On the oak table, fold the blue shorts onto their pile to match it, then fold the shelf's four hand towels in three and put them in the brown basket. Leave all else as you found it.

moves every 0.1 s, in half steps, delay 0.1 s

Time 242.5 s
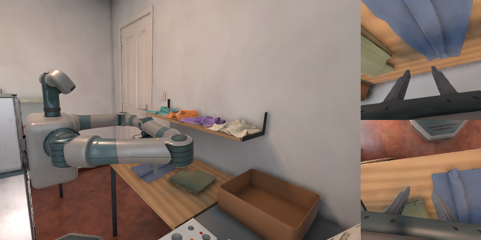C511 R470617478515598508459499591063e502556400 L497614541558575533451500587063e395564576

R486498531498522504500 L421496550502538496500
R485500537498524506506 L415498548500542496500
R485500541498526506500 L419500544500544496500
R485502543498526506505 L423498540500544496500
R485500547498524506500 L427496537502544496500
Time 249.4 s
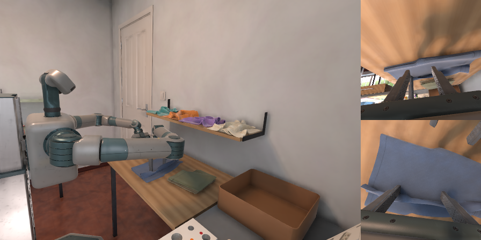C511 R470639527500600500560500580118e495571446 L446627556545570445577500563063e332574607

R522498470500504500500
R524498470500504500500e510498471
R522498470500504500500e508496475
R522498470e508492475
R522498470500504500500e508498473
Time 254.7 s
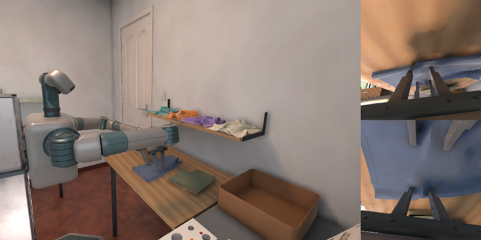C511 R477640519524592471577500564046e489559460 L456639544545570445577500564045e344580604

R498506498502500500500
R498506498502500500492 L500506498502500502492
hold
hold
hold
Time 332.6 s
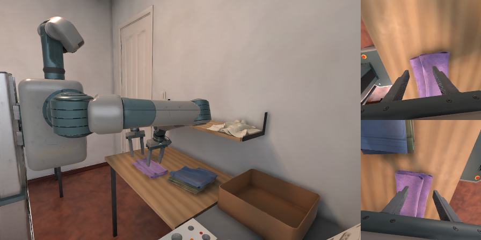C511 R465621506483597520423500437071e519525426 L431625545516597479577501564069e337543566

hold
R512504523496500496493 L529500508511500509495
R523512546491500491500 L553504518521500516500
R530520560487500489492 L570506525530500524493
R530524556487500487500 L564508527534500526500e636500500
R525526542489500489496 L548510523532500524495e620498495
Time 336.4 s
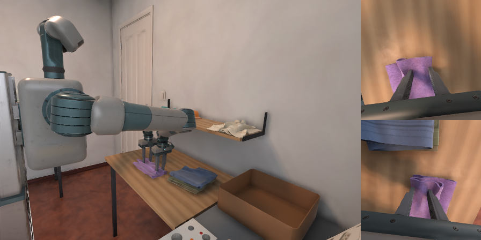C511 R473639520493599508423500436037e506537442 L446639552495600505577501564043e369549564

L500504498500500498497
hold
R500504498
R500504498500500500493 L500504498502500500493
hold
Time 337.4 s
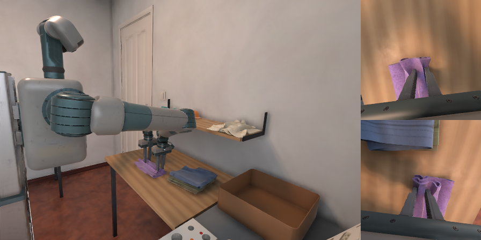C511 R473639520493599509423500436024e507537441 L446639552495600505577500564024e369549564

hold
R500504498500500500493 L498506498500500500493
L498504498
L498506498500500500496
hold
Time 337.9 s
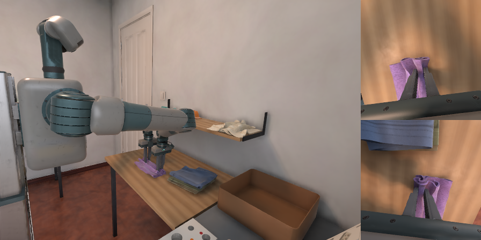C511 R473639520493599508423500436018e506537442 L446639552495600505577501564018e369549564

R500504498500500498493 L498506498502500500493
L498504498
hold
hold
R500506498500500500494 L500504500500500500495
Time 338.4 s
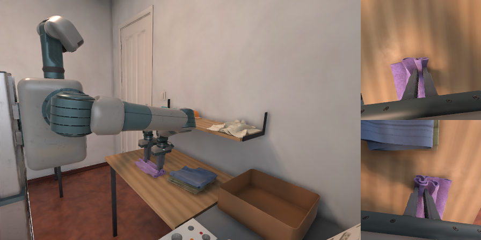C511 R473639520494599508423500436015e506537442 L446639552495600506577500564014e369549564

hold
R502504498
hold
hold
R500506498
hold
hold
R500504498
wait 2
R500494498 L498494498
R500482496502500500500 L496484498
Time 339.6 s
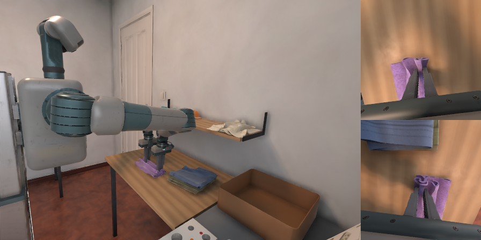C511 R473639520493599508423500436015e506537442 L446639552495600505577501564014e369549564

R500470496 L496470496500502498500
R498458494 L496460494
R497452492 L493452492
R495448490 L493448492
R495444490504500496500 L491444493504500496500
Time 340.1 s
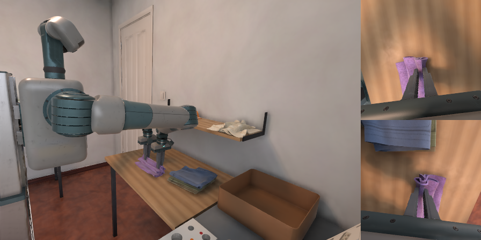C511 R473632519494599509423501436014e508533441 L445632552496600505577500563013e367547565

R491438487507500491500e511448491 L491438491507500491500
R489430483509500489500e512438493 L487430485511500487500
R486424479511500487500e508432493 L483424481511500487500
R482420475511500487500 L480420477511500487500
R480420473511500487500 L480420475511500487500
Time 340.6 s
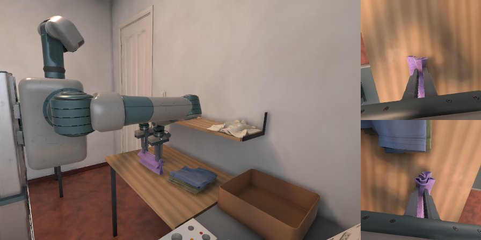C511 R471618517500599515423510437014e511522438 L443618549503599511577490563013e361541567

R480422469509502487500 L480422471511500487500
R482422467509502487500 L482422469511502487500
R481424461509504487500e497434488 L482424467511504489504
R481426455509504487500 L481424461511504489500e486472505
R480426449509504487500 L483426457511504489500e492470505
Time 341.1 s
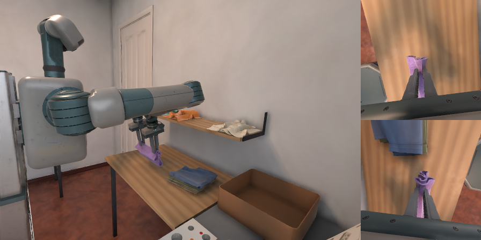C511 R466602511510597523424522439014e512507435 L439602543513597519576478561013e354534568

R478426445509504487500 L483426453511504487500
R478426441509506485500 L484428447509506489500
R480432441509506487504 L484430447509506489500
R487452455 L489450461
R494474474502502496500
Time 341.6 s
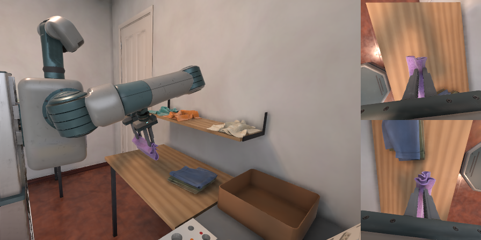C511 R462587500519594529424533444014e511493432 L436587534523594525576467556013e353528568

L499492492502500500500
hold
hold
hold
hold
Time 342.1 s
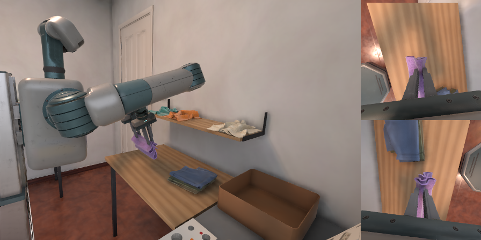C511 R461585498520593529424534444014e510490431 L435585532524594525575466556013e355526569

hold
hold
hold
hold
hold
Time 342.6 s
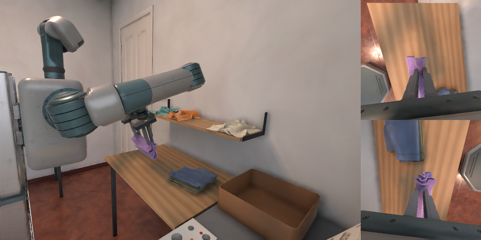C511 R461585498520593529424534444014e510490431 L435585532524594526575466556013e355526569

hold
hold
hold
hold
hold
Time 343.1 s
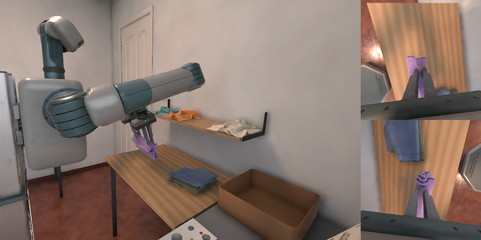C511 R461585498520593529424534444014e510490431 L435585532524594526575466556013e355526569

hold
hold
hold
hold
hold
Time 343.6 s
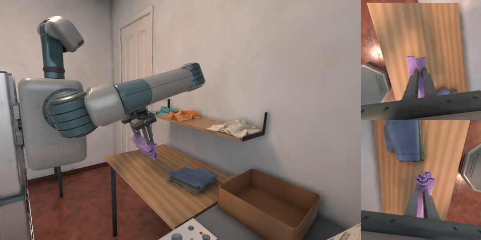C511 R461585498521593529424534444014e510490431 L435585532524594526575466556013e355526569

hold
R495508490491500511500 L494506494493500513500
R489514485482500523500 L489514487484500523500
R487520481476500532500 L485518483476500534500
R484522479473500536500 L485520481473500536500
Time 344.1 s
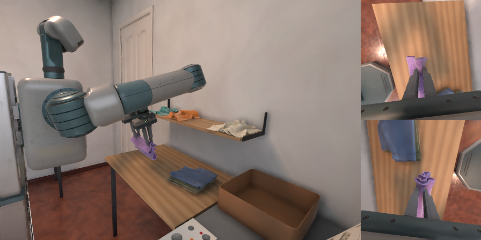C511 R460586497514596524422525442013e512492430 L434587531516597520578475558013e356526568

R484520479473500538500 L484520479473500538500
R482518479471500538500 L482518479473500538500
R482516479473500538500 L482518479473500538500
R482516479473500538500e518560493 L482516479471500538500
R482516479473500538500 L482516479471500538500
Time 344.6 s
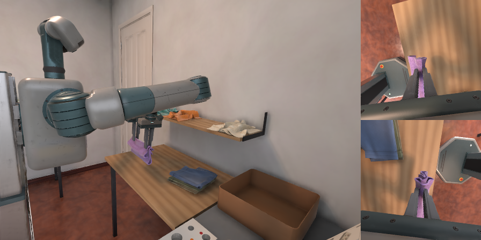C511 R457590493487599504420492441013e517502426 L431591527490600501580508559013e363527568

R482516479473500538500 L482514477473500538500e548514493
R482516479473500538500 L482514477473502538500e550502492
R482514479473500538504 L482512479473502538500e550490492
R482512479473500538500 L484510479473500538500e553490490
R484512479471500538500 L485510481473500536500e551488490
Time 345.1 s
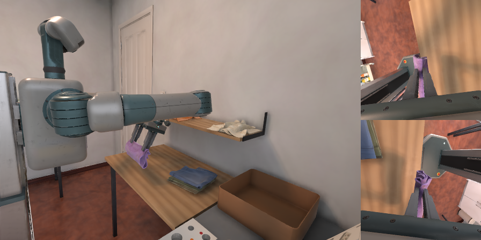C511 R453594489461591485427459446012e520516425 L427594523463591481574541554013e372529567

R484510479473498536500 L485510481473500536500e555490488
R485510481475498536500 L487508481474500534500e557492486
R489504485482500525500 L491502487482500525500
R493502490489500513504
hold
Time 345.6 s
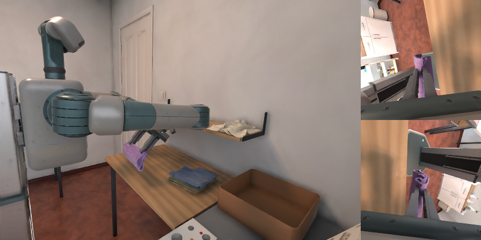C511 R450596486440575470440434455012e519530427 L425596520443575466561566544013e382527564

hold
R500498496
hold
hold
hold
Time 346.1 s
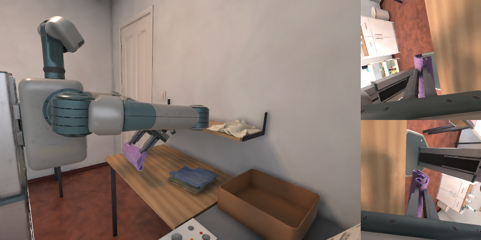C511 R450596486440574469440433455012e518531427 L424596520443574466560567544013e383527564

hold
hold
R504496500507498491500 L502496498509498491500
R510492501517496483500 L504494498517496483500
R514490503524494474500 L506490498524496474500
R516488503526494472500e511448487 L506488498526494472500
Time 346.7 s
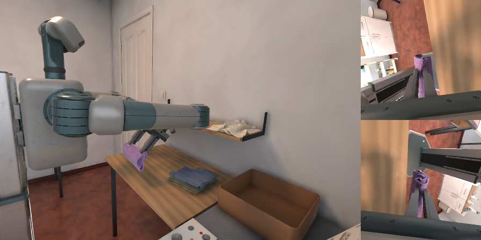C511 R451596486444578472438438452012e519529427 L425596520446578468562562547012e381525565

R516488505526494472500e505444492 L508486497526494472500
R516488505526494472500 L510488499524494472504
R516488505526494472500 L510488499524494472500e474472504
R516486505526494472500 L510486499526494472500
R516486505526494472500 L510484499526494472500
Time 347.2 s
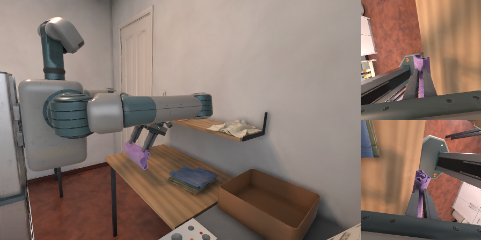C511 R454594488462591485430461440012e521517424 L427594520465592482571539559012e374520566

R516486505526496472500 L510486497526494472500
R517484507526496472500 L510484499524494472500
R519482507526494472500 L510484499524494472500
R517482507526494472500 L510484501526494472504
R516484505526494472504 L510482499526494472500
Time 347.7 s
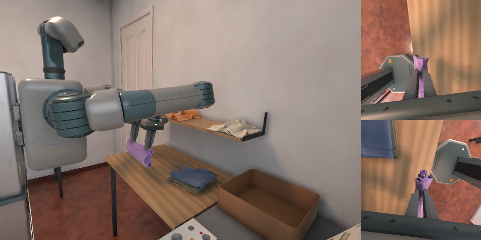C511 R458591489482598502427488433011e521506422 L429591520485599499573512567011e368515567

R516484505526494472500e490454499 L508482499526494472504
R516482505526494472500e490456499 L508482499526496472500
R517480507526494470500 L508482501526496472500
R516480505526496470500 L508480501526494472500
R518480505526496470500 L508480501526494472500
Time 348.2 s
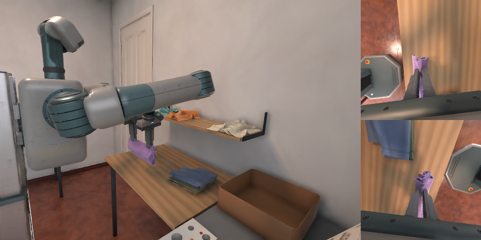C511 R461588491502598521431516430011e519497421 L431588521505598517570484570009e366512567

R516482505524496472500 L508482501522494476504
R512486503517496481500 L506488500
L502494500508498493500
hold
hold
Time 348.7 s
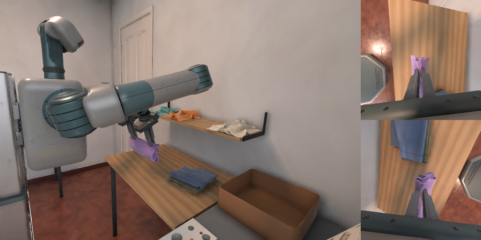C511 R464585493517592535437537432011e517492422 L432585521519594530563465569009e368511567

hold
hold
hold
L500498498
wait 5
B503500494
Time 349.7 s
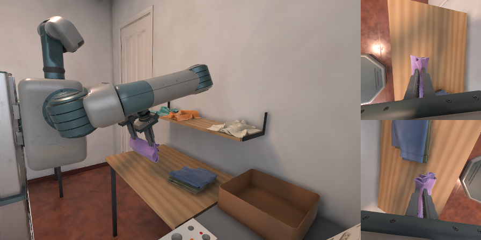C511 R464585493517592535437538432011e517492422 L433585522519593530563465569009e368511567

B508499481
B515499465
B521498451
B526498440
B529497433
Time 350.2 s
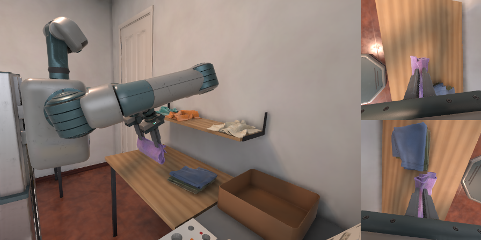C511 R477585487521592533431538438011e523493412 L448585519522593528569465563009e389512570

B530497430
B529496431
B527497436
B523498445
R496498498500500500504 B518498458
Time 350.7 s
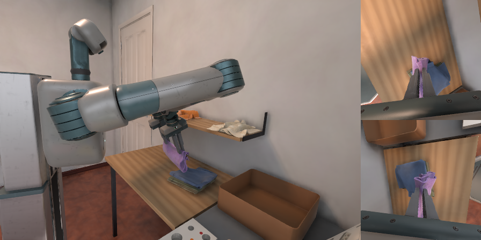C511 R509585467528592527418538457011e534492383 L489585505528593522583465543009e444511570

B512499473
B505500488
R496496498500502498500
R496496498
hold
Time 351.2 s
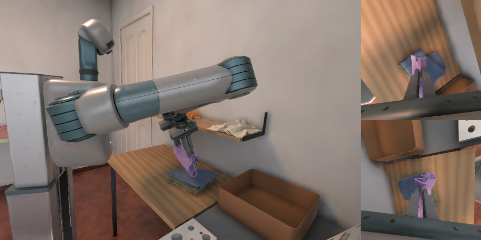C511 R518585458530592525414537465010e536492372 L502585498530593519586465536009e463511566

hold
hold
hold
hold
hold
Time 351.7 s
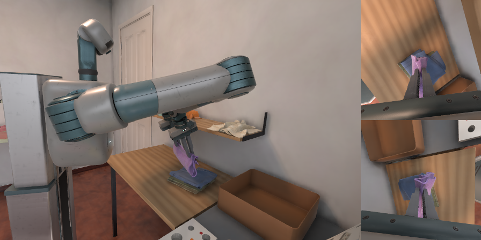C511 R518585458531592525414538465010e536493373 L502586498530593519586465536009e462511566

R498498498500500500500 L498498498500500500500
hold
hold
hold
R516496469502498498500 L516494469502498498500
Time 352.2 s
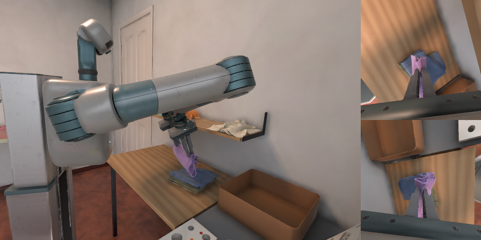C511 R518585458530592525414538465010e536493373 L502586498530593519586465536009e462512566

R536494439502498496500 L534492439504498496500
R550492418504496494500 L550492416506496494500
R556494412504496494500 L554492410505496492500
R556494416503496492500 L552492412505496492500
R556492422503496492500e490504388 L550492418503496492500
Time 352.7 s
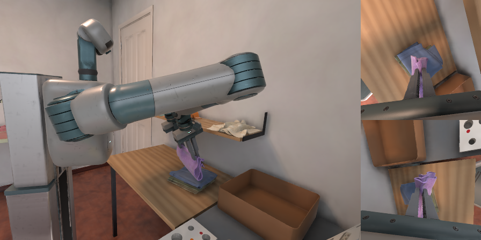C511 R525584447532591527416541463010e536493357 L509585487532592522584462537009e477511555

R557494426501496492500e486504393 L552492422503496492500
R559494428501496492500e482506395 L552494422503496492500
R559496428502496494500e478510397 L553494424503496492500
R559494429503496492500e476512395 L553496426505494492500
R561496433503496492500e475516404 L553496428505494490500
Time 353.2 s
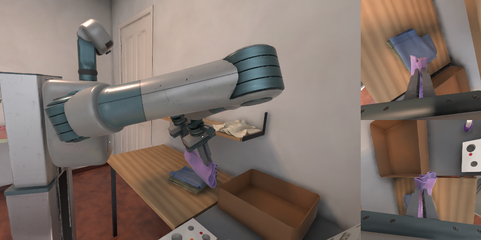C511 R538584431536589529420545461010e533494335 L520584470536590525581457539009e492510536

R562496437503496492500e471512412 L553496430503494490500
R562496439503496492500 L551496432503496490500
R560496441503494492500 L551496436503496492500
R560496443503494492500 L550496438503496492500e530486418
R560496445503494492500 L552496438503496492500e526466414
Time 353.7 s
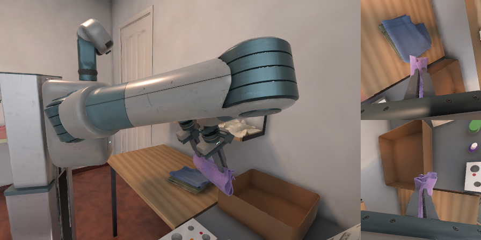C511 R551583418539586533424550460010e527497315 L531583455540587530577451541009e502510518

R564496447503494492500 L554496440505494490500e522462416
R566496449505492492500 L556496442505492490500
R573498451505492492500 L560498443505490490500
R579498452505492492500 L566498443505490490500
R585500454505490490500 L572500445505492490500
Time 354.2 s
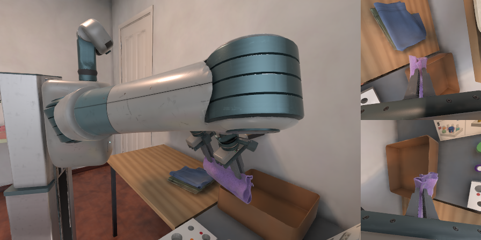C511 R565583406542583538429556457010e520500302 L543583442543583535572445543009e507505500

R587502456505490490500 L574502446505492490500
R589502459505490490500e491508485 L577502452505492490500
R588500467507492489500e498508494 L575504458505490490500
R586500476507492489500e506510506 L572504469505490490500
R583502486505490490500e513514513 L568504477505492490500
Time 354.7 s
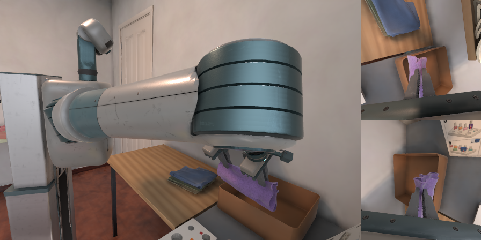C511 R584584397543578544435561455010e516503296 L559584430545579542565439545009e509509482

R576504496505490490500 L564504491505492488500
R567506507505492490500 L558506502505492490500
R558510520505494492500 L551512516505494490500
R552514528505496492500 L546516525505496490500
R551522534505498492500 L545524533505500492500
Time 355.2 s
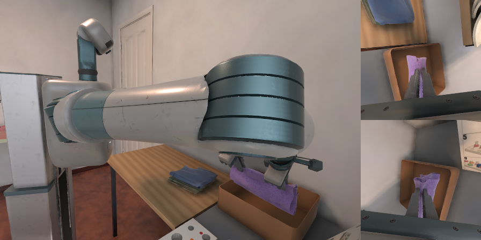C511 R600586396545574550442567453010e519506300 L573586428546574548558433547009e510513472

R549530539505500492500 L547530537505500492500
R549538541507502491500e536532552 L547538541505500492500
R547542541507502491500 L549542543505500492500
R547546541505500492500 L549544545505500492500
R545546543505500492500 L547548545505500492500
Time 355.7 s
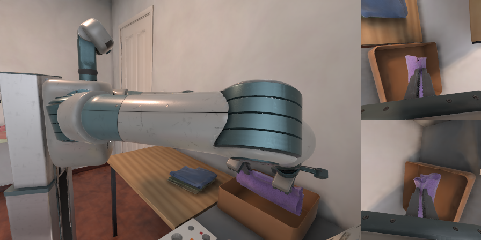C511 R611593404548569554446572456010e526512309 L584593435550570551554429544008e510519472

R545546543505500492500 L547546545505500492500
R545542543505502492500 L547544543505502492500
R545538541506502494500e522568549 L545538541e496532496
R543534539504502494500 L543536539504502494500e497542492
R541532537 L543532539
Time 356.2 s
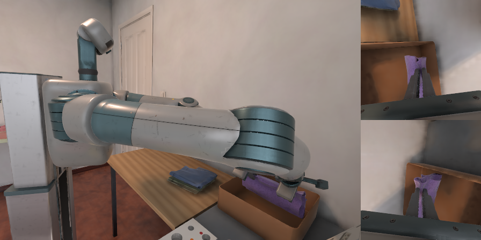C511 R621603412551565556449576459010e532521320 L594603444553565554551425541008e510527472

R541530537 L541532537
R541530537 L541528537
R541528537500500498504 L539528537
R539526535 L539526537
R537526535 L539526537
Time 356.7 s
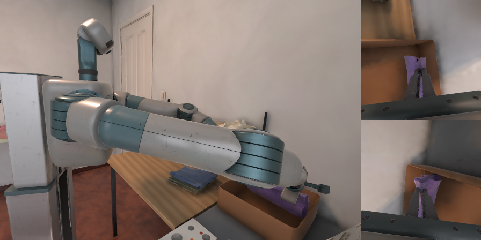C511 R631610420552564557450577459009e536533331 L604610452554564554550424541008e510535470

R537524535 L537524537
R535522534 L535522536
R524516524 L524514524
hold
L500500504
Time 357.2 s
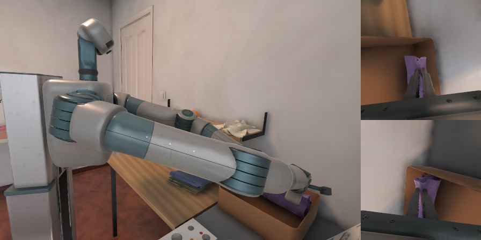C511 R639616427552564557451577459009e537544343 L612616459554564554550424541008e508542466

hold
hold
R496496502500500500500
hold
hold
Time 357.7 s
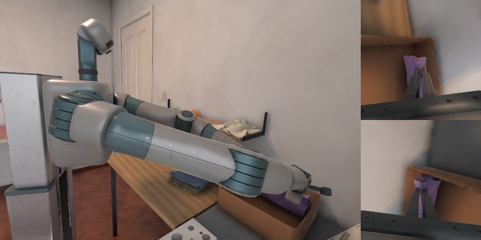C511 R640616427552564557451577459009e537545344 L613617459555564554550423540008e508543466

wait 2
L494496502
R492494503 L492494505
R492492503
hold
R494494502 L494496502
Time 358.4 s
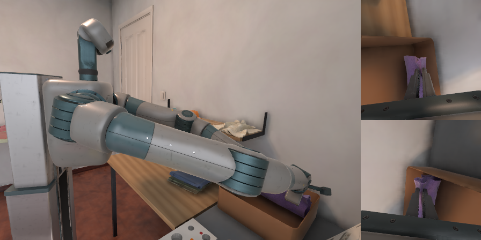C511 R640616427552564557451577460009e537545344 L613616460555564554550423540008e508543467

hold
hold
R488506497498500504500 L488506497498498502500
R479516491494500506500 L479514491494498506500
R473522488493500509500e502494504 L473522486493500509500
R471522486491500511500 L471524486491500511500
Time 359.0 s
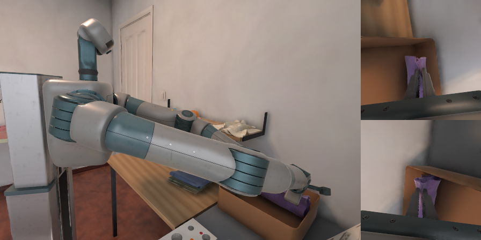C511 R638617427551565556449575459009e537545344 L612617459553566553551425542008e508543467

R471522486489500513500 L471526486489500513500
R469522484487500515500 L471526486489500513500
R469524484487500515500 L469526484487500515500
R469524482487500515500 L469524482487500515500
R471522482487500515500 L469522482487500515500
